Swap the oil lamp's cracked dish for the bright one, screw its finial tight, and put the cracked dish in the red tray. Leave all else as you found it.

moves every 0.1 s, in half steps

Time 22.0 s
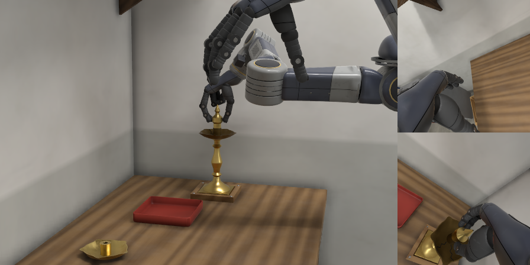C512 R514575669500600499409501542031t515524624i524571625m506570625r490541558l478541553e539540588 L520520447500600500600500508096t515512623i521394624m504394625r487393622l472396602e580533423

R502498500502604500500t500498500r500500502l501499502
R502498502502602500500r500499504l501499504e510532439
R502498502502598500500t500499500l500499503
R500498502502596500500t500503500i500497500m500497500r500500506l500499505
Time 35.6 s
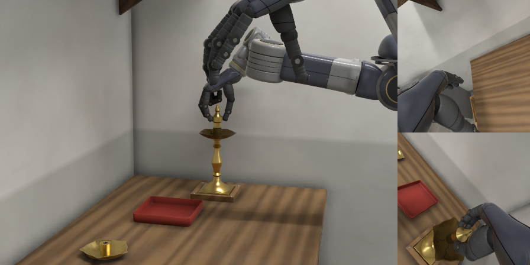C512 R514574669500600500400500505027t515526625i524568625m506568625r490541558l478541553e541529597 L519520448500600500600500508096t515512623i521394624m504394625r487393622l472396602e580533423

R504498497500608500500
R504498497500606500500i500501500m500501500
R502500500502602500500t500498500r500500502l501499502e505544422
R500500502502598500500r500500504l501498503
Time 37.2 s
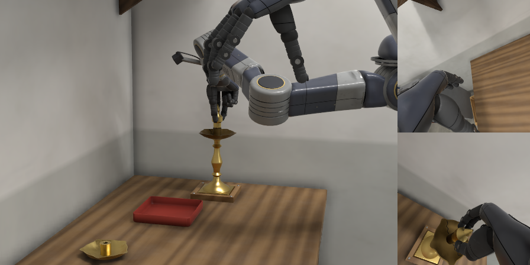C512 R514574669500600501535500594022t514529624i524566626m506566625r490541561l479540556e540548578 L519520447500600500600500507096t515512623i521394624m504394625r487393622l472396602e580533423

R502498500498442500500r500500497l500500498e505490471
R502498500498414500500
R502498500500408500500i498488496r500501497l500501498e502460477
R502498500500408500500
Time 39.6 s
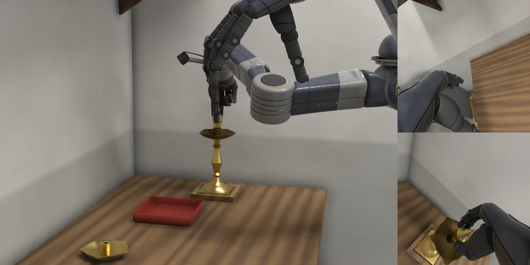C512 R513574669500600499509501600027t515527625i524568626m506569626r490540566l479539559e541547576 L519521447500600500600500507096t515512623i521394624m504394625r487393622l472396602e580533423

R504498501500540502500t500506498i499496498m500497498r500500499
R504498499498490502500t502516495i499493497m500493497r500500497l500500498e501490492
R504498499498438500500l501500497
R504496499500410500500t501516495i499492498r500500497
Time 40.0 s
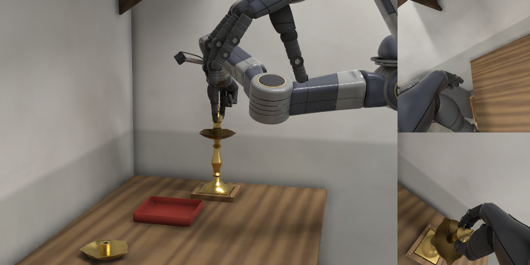C512 R514574669500600499514501599023t516529624i524566625m506567625r490540564l479539557e541546575 L519520447500600500600500507096t515512623i521394624m504394625r487393622l472396602e580533423

R504496501502406502500t500516495i498491498m500493498r500500497l501501497
R502498502500408502500t500518494i498490497m499492497r500500497e500448500
R502498502500410500500t500520493i498488497m499491497r500500497l500500498e496454523
R502496502500410502500r500501497l500500498
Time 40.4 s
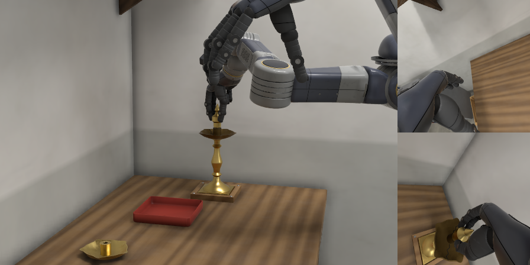C512 R514574669501600499447501585022t516529624i524566625m506567625r490540560l479540554e541538574 L520520447500600500600500507096t515512623i521394624m504394625r487393622l472396602e580533423

R502498502500404502500l500501498
R502498502500396500500i499489497r500501497l500501498
R502498502500392500500e501466599
R503498504500392502500i499490497
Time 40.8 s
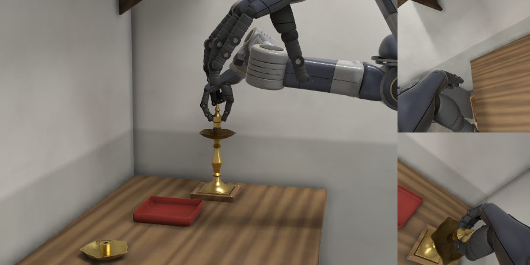C512 R514574669501600500406501534022t516529624i524566625m505567625r490541558l478541552e540530591 L520520447500600500600500507096t515512623i521394624m504394625r487393622l472396602e580533423

R502496502500418502500t500510498i499495499m500496499
R502496502500456500500t499500500i499500500m500501500r500500501l500500501e507492541
R502498500500512500500t500499500i500502500m500502500
R502498500500570500500t499498500i500503500m500503500
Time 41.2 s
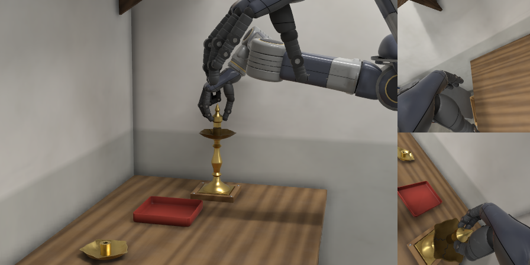C512 R514574669500600500400500492026t516527624i524567625m506568625r490541558l478541552e541528600 L519520448500600500600500507096t515512623i521394624m504394625r487393622l472396602e580533423

R502498498500600500500t499498500i500503500m500503500e492516406
R502498498500608500500m500501500
R502500498500606500500e502540406
R502500500502600500500t500498500r500500502l500500502
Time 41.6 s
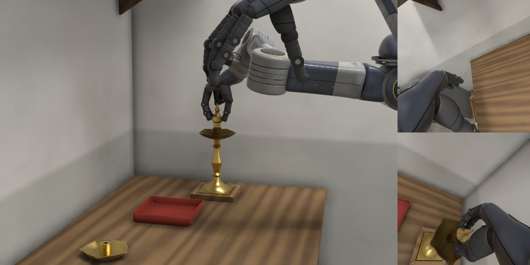C512 R514574669500600499423501564030t515525624i524570625m506570625r490541558l478541553e540534580 L519521447500600500600500507096t515512623i521394624m504394625r487393622l472396602e580533423

R502498502502596500500m500501500r500498503l501499504
R500500502500596500500m501501500r500498504e505550469
R500500500500596498500t500505500i500495500m501497500r500500506l501499505
R500498500502596498500
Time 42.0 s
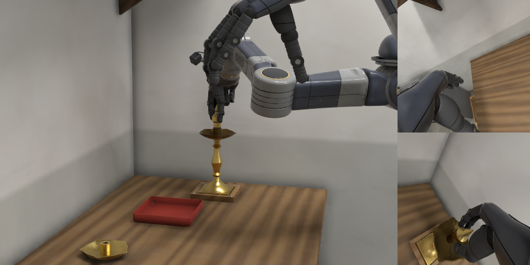C512 R514574669500600499486501599030t515524624i524569626m506570625r490540563l479539557e541544573 L519521447500600500600500507096t515512623i521394624m504394625r487393622l472396602e580533423

R502500502502596500500t500505500i500494500m500496501e495526531
R505500503500570500500i499498499m500499499
R504498501500530500500t501510497i499494498m500496498r500500499l500500499
R504498499500478500500t502519494i498491497m499492497r500500497l500500497
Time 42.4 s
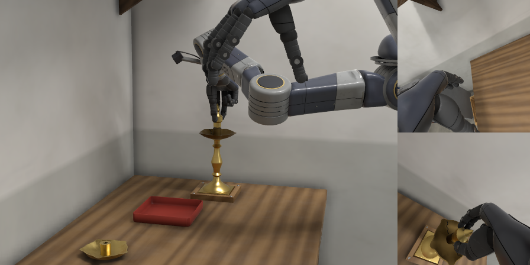C512 R514574669500600500535500594025t515528625i524566625m507568625r490541566l479539559e540548578 L519521447500600500600500507096t515512623i521394624m504394625r487393622l472396602e580533423

R504498499500430500500t502516495i499492498m499494498e506490464
R504498499500408500500m500494498r500500497l501500497
R504498501500406500500t501517495i499490498m500493498r500500497e501458484
R502498502500408500500t501520494i498488497m500491497l501501498
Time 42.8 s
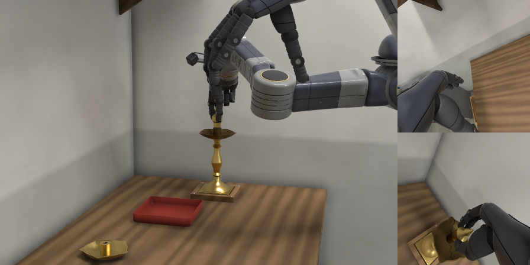C512 R514574669501600500484501599023t516529624i524567625m506567625r490540562l479539556e541542572 L520520447500600500600500507096t515512623i521394624m504394625r487393622l472396602e580533423

R502498502500408502500t501521493r500500497l500500498e495460529
R502498502500406502500i498488496l500500498
R502500502500400500500r500501497l500500498
R502498502498394500500t500521493l500501498e498454592
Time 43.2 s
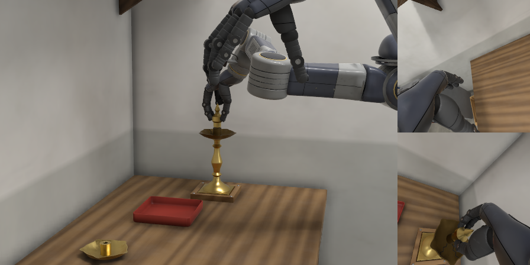C512 R514574669501600500423501564022t516529624i524566625m506566625r491540559l479540553e540534582 L519521447500600500600500507096t515512623i521394624m504394625r487393622l472396602e580533423

R502498502498390502500
R502498502498396502500r499501499l500501499e509478600
R502498502500432502500
hold
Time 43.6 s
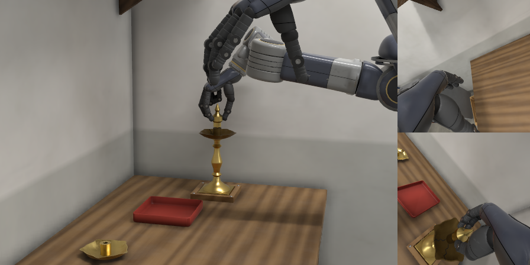C512 R514574669500600500401500490022t515529624i524566625m506566625r490542557l479541552e541528601 L520520448500600500600500507096t515512623i521394624m504394625r487393622l472396602e580533423

R502498500500496500500r500501499l500501499
hold
Rt501518495i498491498m500493498
R502498500498496500500t500507498i499497499m500497499
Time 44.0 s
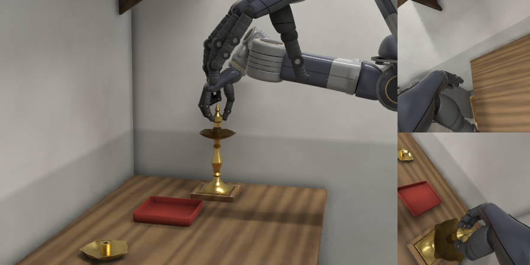C512 R514574669500600500401500488022t515529624i524566625m506567625r490543556l478542551e541528601 L519520447500600500600500507096t515512623i521394624m504394625r487393622l472396602e580533423

Rt500499500i500501500m500501500r500499501l500499501
R500498500500534500500t500498500i500502500m500502500
R500500500500582500500t500497500i500503500m500503500e490510419
R502500498500604500500t500498500i500503500m500503500
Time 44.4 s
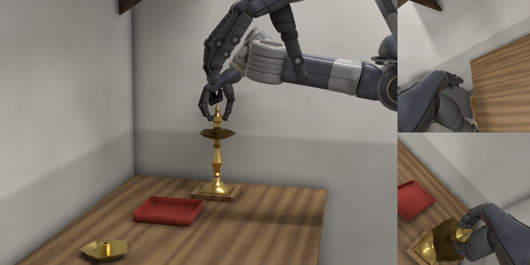C512 R514574670500600499401500515028t515526624i524568625m506569625r490542557l478541552e540529594 L520520448500600500600500507096t515512623i521394624m504394625r487393622l472396602e580533423

R503498495500608500500t500498500i500502500m500501500e498530397
R502498498502604500500t500498500
R500498500502598500500r500499502l501499503e507538426
R500498502502594500500r500499506
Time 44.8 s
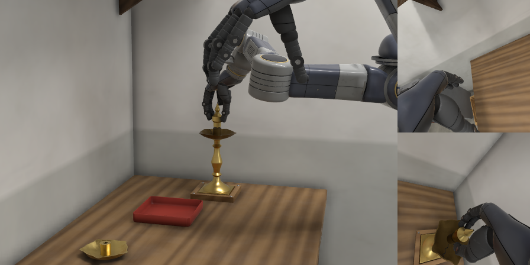C512 R514574669500600499434501575031t515524624i524570625m506570625r490541557l478541552e541536575 L519521447500600500600500507096t515512623i521394624m504394625r487393622l472396602e580533423

R502498502502592500500m500501500
R502500502500592498500t500505500i500495500m500496500r500500506l500499506e501546496
R500500502500594500500r500500504
R500500502500592500500t500505500i500495500
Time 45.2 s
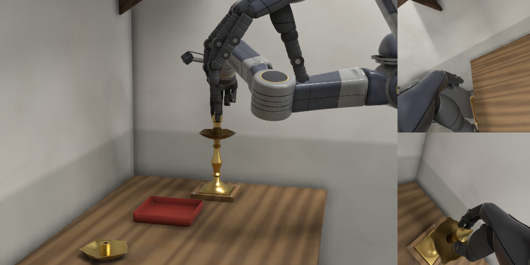C512 R514574669500600500507500600026t515527624i524568626m506568625r490540565l478539559e541546574 L519520447500600500600500507096t515512623i521394624m504394625r487393622l472396602e580533423

R502500502500562500500t500502500i499499500m501500500
Rt501508498i499495499m500496499r500500499l501500499
R504498499500468500500t502516495i498492497m500492497r500500497l501500497e503490479
R504498499498422500500
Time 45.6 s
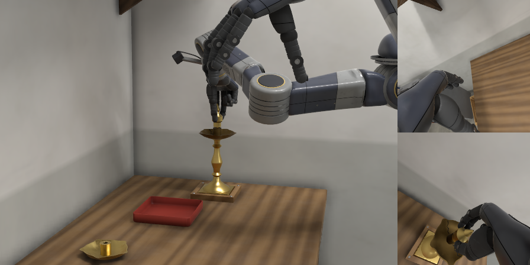C512 R514574669500600500524500597023t515528624i524566625m506567625r490540565l479539559e541546576 L519521447500600500600500508096t515512623i521394624m504394625r487393622l472396602e580533423

R504498499498408500500t501517495i499491497m500492497r500500497l501500497
R504498501500408502500t500518494i499489497m500491497r500500497l501501497e503458483
R502498502502408502500t500520494i499487497m499490497
R502498502502408502500t500521493i498487497m499489496r500500497l500500498
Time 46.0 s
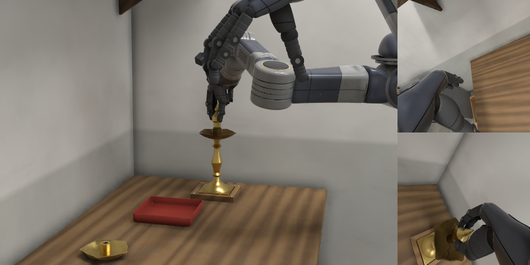C512 R514574669500600499456501590022t516529624i524566625m506566625r490540561l479540555e541538573 L519520447500600500600500507096t515512623i521394624m504394625r487393622l472396602e580533423

R502498502500408500500i498488497l500500498
R502498502498402500500t501522493r500501497l500500498
R502498502498394500500
R502498502500392502500l500501498e505470599
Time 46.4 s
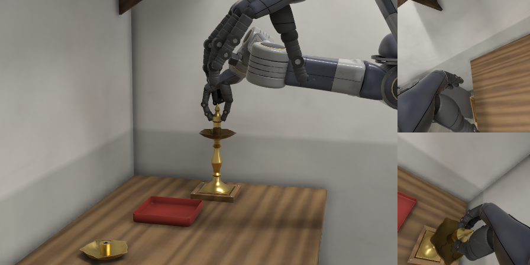C512 R514574669501600500407501536022t516529624i524565625m506566625r491541558l479540553e540529588 L519520447500600500600500507096t515512623i521394624m504394625r487393622l472396602e580533423

R502498502500398502500t500517495i499491498m500493498l500501499
R502498502498432502500t500506498i500497499m500498499l500500501
R502498502498476500500t500499500i500501500m500501500r500500501
R502498500500536500500t500498500i500502500m500502500
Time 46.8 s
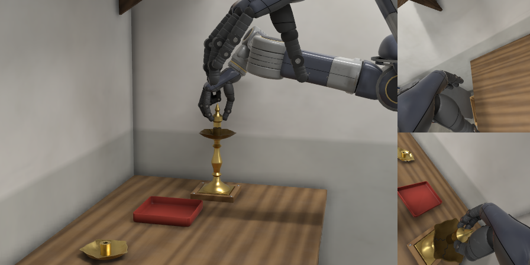C512 R514574669500600500401500487024t516528624i525566626m506566625r491541557l479540552e542527602 L520520448500600500600500507096t515512623i521394624m504394625r487393622l472396602e580533423

R502498498500584500500t499497500i499503500m500503500e490510420
R502498498500604500500t500497500i499503500m500504500e494514397
R502498498500608500500t500498500i500503500m500502500
R502500500500602500500t500498500i500502500r500500502l500500502
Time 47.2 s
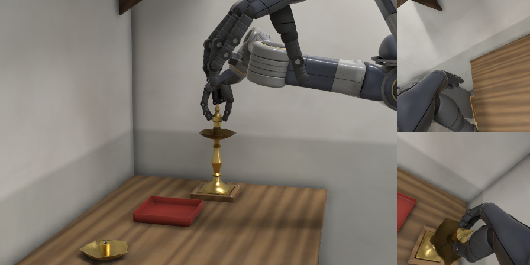C512 R514574669500600499416501555031t516524624i524570626m506570625r491541558l479540553e540531582 L519521447500600500600500508096t515512623i521394624m504394625r487393622l472396602e580533423

R502500500502598500500r500498503l500500503e505548434
R500500502502594500500t499499500m501500500r500498503l500500503
R500498500502590500500r500498503l500500503
R500498500500592500500t499505500i500494500m500496500r499501505l501499504
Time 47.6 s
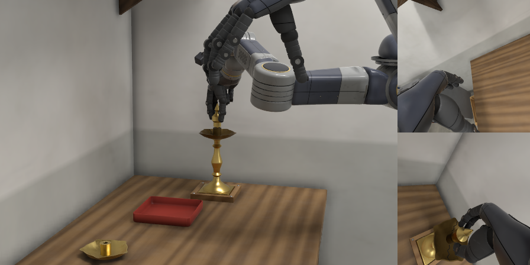C512 R514574669500600499473501596033t515523624i524571626m506570625r491539562l478540557e541541572 L519520447500600500600500507096t515512623i521394624m504394625r487393622l472396602e580533423

R500500502500596500500t500505500e497536519
R503500504500590500500t500505500i500494500m500495500
R502500502500558500500t500504500i500500499m500501500
R504500499500516500500t501504499i499496499m500498499
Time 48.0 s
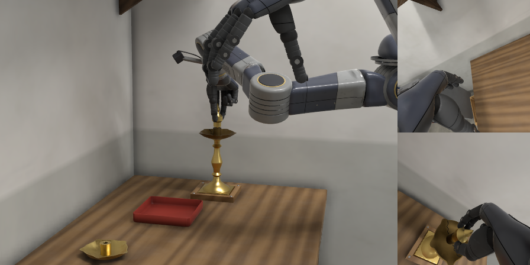C512 R514574669500600500533500595025t514527625i524566626m506568626r490540566l479539560e540547578 L519521447500600500600500507096t515512623i521394624m504394625r487393622l472396602e580533423

R504498499500462500500t502513497i498492498m500494498r500500497l500500498
R504498499498420500500t503521493i498487497m500489496e506480464
R504498499500408500500t501522492i498487496r500500497l501500497
R502498500500408502500i498486496m500490497r500500497e502450489
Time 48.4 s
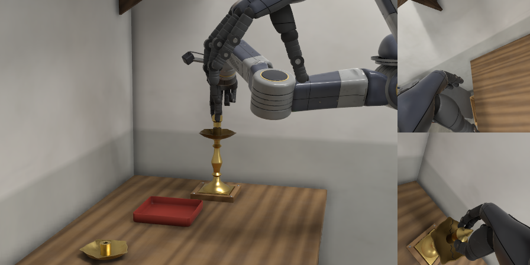C512 R514574669500600499487501599022t516529624i524566626m506566625r490540563l479539557e541543572 L520520447500600500600500507096t515512623i521394624m504394625r487393622l472396602e580533423

R502498502500408502500t500521493l501501497
R502498502500410500500r500500497e496456533
R502498502500408500500m499490496r500500497l500500498
R502500502500402502500l500500498
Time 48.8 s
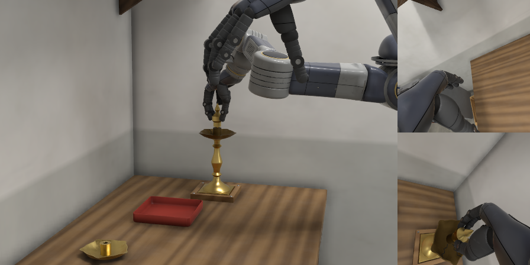C512 R514574669501600499426501568022t516529624i524565626m506566625r490540560l479540554e541533579 L519521447500600500600500507096t515512623i521394624m504394625r487393622l472396602e580533423

R502498502500394502500r500501497l500500498
R502498502498392500500e504472605
R502498502498400500500t500516496i499491498m500493498r500500499
R502498502498436502500t500505499i500497499m500498499r500499501
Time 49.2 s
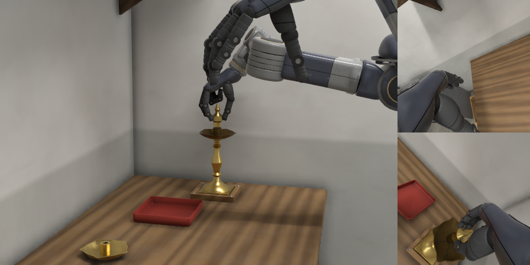C512 R514574669501600500400501496022t515528624i524565626m505566625r490541557l479540552e541527599 L520520447500600500600500507096t515512623i521394624m504394625r487393622l472396602e580533423

R502498502500482502500t500499500i500501500m500501500l500500501
R502498500500542500500t500498500i500502500m500503500r500500501e495498460
R502500498500588500500t499497500i499503500m500504500
R504500497500606500500t500497500i499504500m500504500e494520397
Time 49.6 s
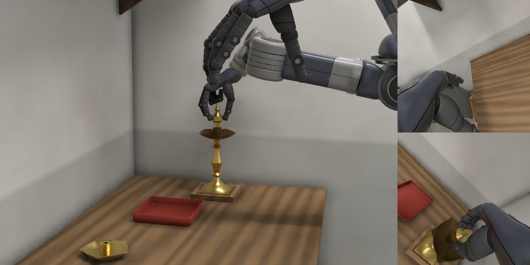C512 R514574669500600500400500509027t516525624i524567626m505568625r490540559l478540553e540528593 L519520447500600500600500507096t515512623i521394624m504394625r487393622l472396602e580533423

R502498498500608500500i500503500m500501500
R502498500500602500500i500502500r500500502l500500502
R502498500500596500500t500499500m501500501l500499504e505546436
R500500502502594500500r500501504
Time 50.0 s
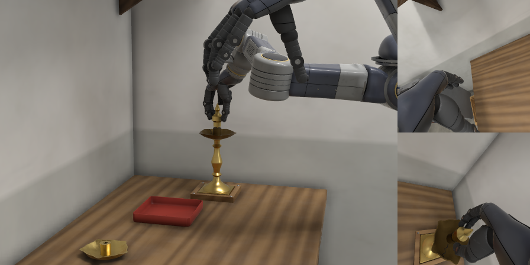C512 R514574669500600499443501582032t516523624i524571626m506570625r490540560l478540555e541536575 L519521447500600500600500507096t515512623i521394624m504394625r487393622l472396602e580533423

R500500502502594500500m501501500r500500504l501500504
R500500500500596498500t500505500i500493500m500494500r500500505l501500503
R500498500500598500500e495532527
R503500504502582500500t499505500i500493500m500498500
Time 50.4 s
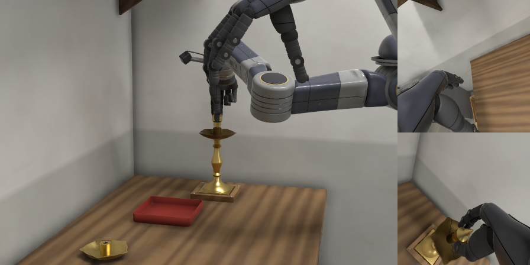C512 R514573669499600500513500599027t516526624i524567626m506568626r490540566l479539560e541546574 L519520447500600500600500507096t515512623i521394624m504394625r487393622l472396602e580533423

R504500501502544500500t499504500i500499499m500500499
R504500499500514500500t501507498i499495498m500495498r500500499l500500499
Rt502516495i499491497m500490497r500500497l500500497
Rt503520494i498487497m499488496
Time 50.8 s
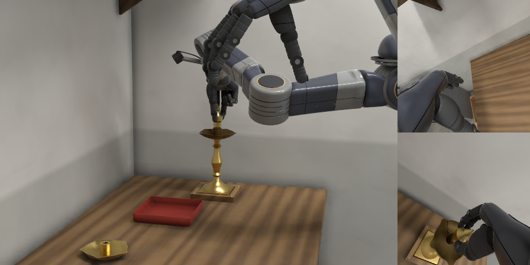C512 R514574669500600501532499595023t515528624i524566626m507567625r490540565l479539559e540547577 L519521447500600500600500508096t515512623i521394624m504394625r487393622l472396602e580533423

R502498500498500500500t502522493i498486496m499488496r500500497l501500497
R502498500498506500500r500500497l501501497
R504498499500492500500
R504498499500450500500r500500497l500500498e505490471
